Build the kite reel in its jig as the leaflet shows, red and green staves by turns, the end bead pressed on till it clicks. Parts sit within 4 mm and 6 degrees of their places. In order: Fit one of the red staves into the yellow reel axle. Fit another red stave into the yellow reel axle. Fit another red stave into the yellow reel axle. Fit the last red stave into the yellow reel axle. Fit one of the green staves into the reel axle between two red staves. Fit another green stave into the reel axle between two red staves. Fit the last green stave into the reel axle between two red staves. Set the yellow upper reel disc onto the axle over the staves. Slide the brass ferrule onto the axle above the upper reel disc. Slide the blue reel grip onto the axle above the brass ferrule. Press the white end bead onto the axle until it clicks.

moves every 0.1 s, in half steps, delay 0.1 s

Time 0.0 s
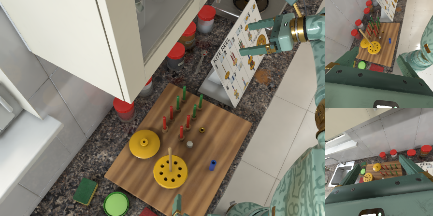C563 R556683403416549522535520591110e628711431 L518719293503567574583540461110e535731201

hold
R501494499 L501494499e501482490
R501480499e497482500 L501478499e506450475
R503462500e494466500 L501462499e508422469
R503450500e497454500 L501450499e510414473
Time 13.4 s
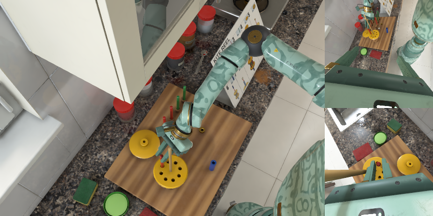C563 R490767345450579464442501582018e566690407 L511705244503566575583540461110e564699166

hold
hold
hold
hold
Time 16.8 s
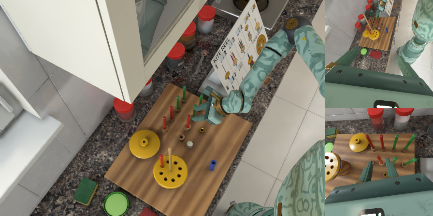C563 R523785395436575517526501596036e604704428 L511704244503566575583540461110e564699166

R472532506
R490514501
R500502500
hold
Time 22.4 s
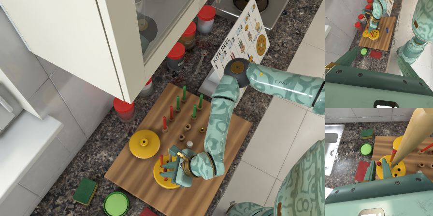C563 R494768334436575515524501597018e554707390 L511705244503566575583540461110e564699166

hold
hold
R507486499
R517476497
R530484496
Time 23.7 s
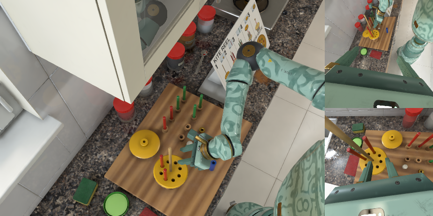C563 R509773351437577513521501598036e566707405 L511705244503566575583540461110e564699166

R492518605
R486516602499498499500
R482514600
R479512595
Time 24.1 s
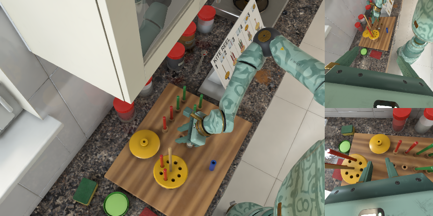C563 R507777373438578511519501598036e579705417 L511705244503566575583540461110e564699166

R480512585501500499500
R482510569
R484508552
R489508537
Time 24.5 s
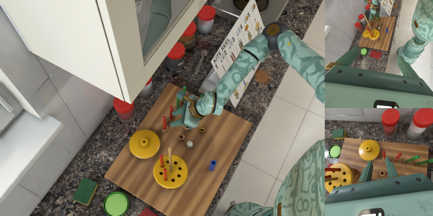C563 R502779390438578511519501598036e587703422 L511705244503566575583540461110e564699166

R493506521
R496504510
hold
hold
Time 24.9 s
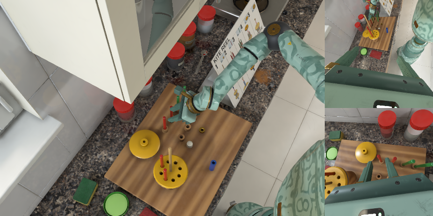C563 R501781394438578511519501598036e587703422 L511705244503566575583540461110e564699166

hold
hold
R480526503
R460550509
R462550507e460518475
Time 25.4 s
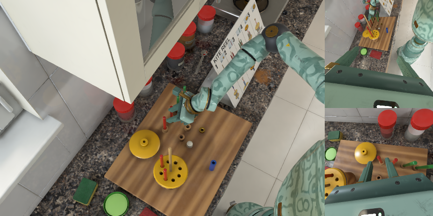C563 R498784394438578511519501598036e586704421 L511704244503566575583540461110e564699166

R473532504499498501500
R489514503
R499502501500500500500
hold
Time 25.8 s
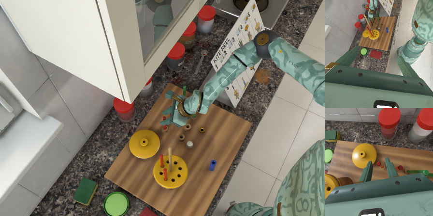C563 R493790395438578510518501598036e580707417 L511705244503566575583540461110e564699166

R500500500500500500464
L500500500
hold
hold
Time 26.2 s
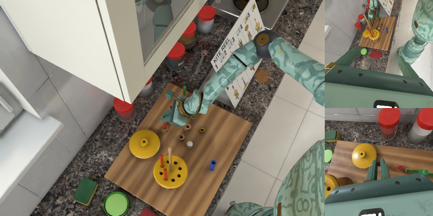C563 R493790395438578511518501598011e580707417 L511705244503566575583540461110e564699166

hold
hold
R501470499
R501442496
R504438482
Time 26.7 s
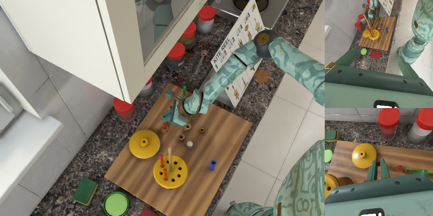C563 R493788395438578511518501598010e580706418 L511705244503566575583540461110e564699166

R508448460500498500500
R513448442500496500500
R518446428500496500500
R523444421500496500500
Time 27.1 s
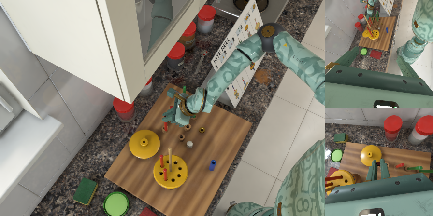C563 R495776388438578510517501599010e581701419 L511705244503566575583540461110e564699166

R525446418500494500500
R527450417500494500500
R527454417500494500500
R524464419
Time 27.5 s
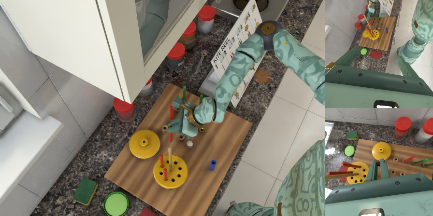C563 R500765370437578507513501599010e578697418 L511705244503566575583540461110e564699166

R518474425500496500500
R510490436
R500504449e462498468
R496512467499498499500
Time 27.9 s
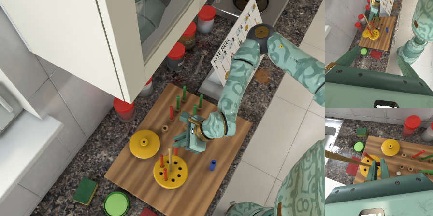C563 R504759355437578506511501599010e571695412 L511705244503566575583540461110e564699166

R494510480
R499506490
hold
hold
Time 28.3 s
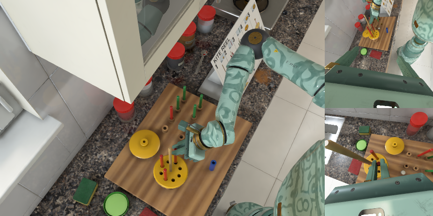C563 R503761350438578505510502600010e567696408 L511705244503566575583540461110e564699166

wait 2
R501504499
R501510499501500499500
R501514499
R501514499
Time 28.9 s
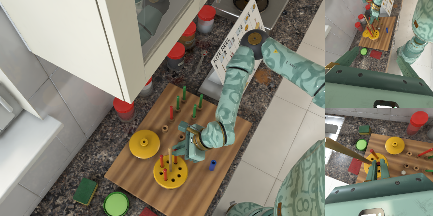C563 R503762349438578505510501600010e567696408 L511705244503566575583540461110e564699166

R501520499
R501524499
R503516500
hold
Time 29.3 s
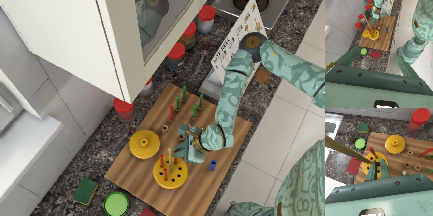C563 R503767349438578505510501600010e566699407 L511705244503566575583540461110e564699166

hold
hold
R500500500500500500510
R500500500500500500508
hold
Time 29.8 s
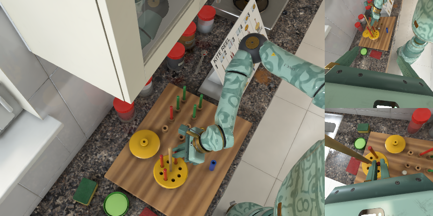C563 R503767349438578505510501600012e566699407 L511705244503566575583540461110e564699166

hold
hold
hold
hold
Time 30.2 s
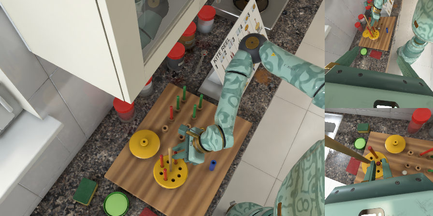C563 R503767349438578505510501600018e566699407 L511705244503566575583540461110e564699166

hold
hold
hold
hold
R508486500
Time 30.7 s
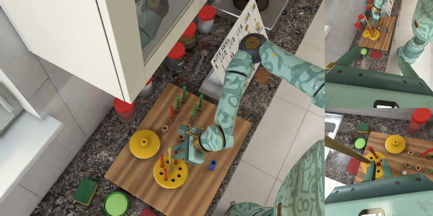C563 R503767349438578505510501600018e566699407 L511705244503566575583540461110e564699166

R516472501
R524472516
R528480534
R534492559
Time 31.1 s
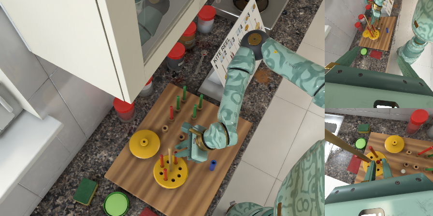C563 R506763350438578505510501600018e568697410 L511705244503566575583540461110e564699166

R531502579500500500518
R521514592
R511524593
R500532593
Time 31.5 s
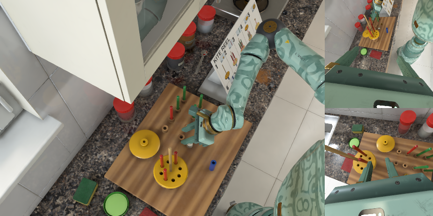C563 R512763366438578505510501600036e583697420 L511704244503566575583540461110e564699166

R493538592501502499500
R490540592
R489538591500502500500
R492532585
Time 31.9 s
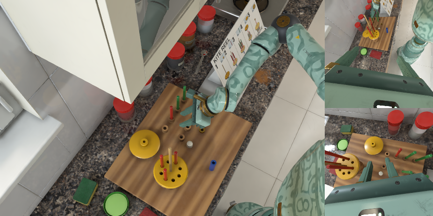C563 R510771386438578506510500599036e594698425 L511705244503566575583540461110e564699166

R496526575
R499524561
R496520547
R494516531500502500500e497494500
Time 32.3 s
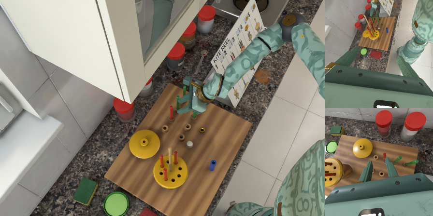C563 R509777402438578506511501599036e599699427 L511705244503566575583540461110e564699166

R494512517e489494497
R497506506e492502497
hold
hold
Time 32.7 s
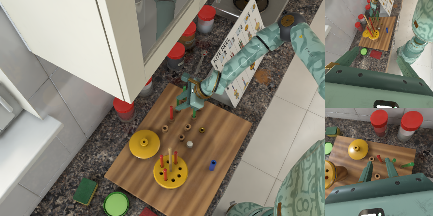C563 R508780406438578506511501599036e598699427 L511705244503566575583540461110e564699166

R500498500
hold
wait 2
R479528501
R459552504
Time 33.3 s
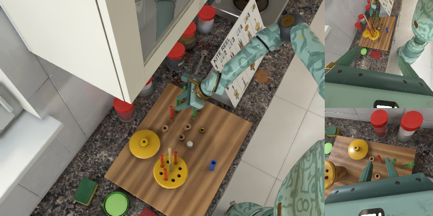C563 R508780406438578507511501599036e598699427 L511705244503566575583540461110e564699166

R460552503
R473532501
R490514501
R500502500
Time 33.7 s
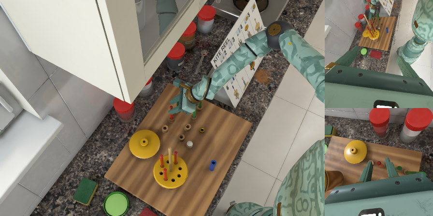C563 R500790407438578506511501599036e589704423 L510705244503566575583540461110e564699166

hold
R500500500500500500464
hold
hold
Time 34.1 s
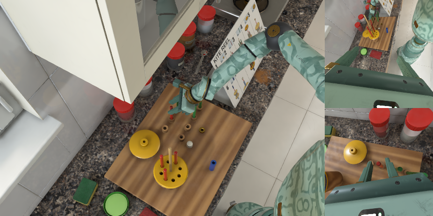C563 R500790407438578507511501599035e589704423 L511704244503566575583540461110e564699166

hold
hold
hold
R500470500
R501444496
